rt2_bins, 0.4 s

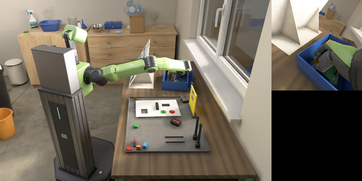R 455 -536 46, -12 29 -95, 85 52 6, 14, tips 11 32 123, 25 60 125, 5 62 125, -10 44 55. Base. Camera -1001 -915 825, 79 36 -49, 40 -92 -2

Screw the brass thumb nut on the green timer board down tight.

0 128 128 129 119 125 143 203 118 106 135 131 142 132 127 143 134 128 128 128 128 128 128
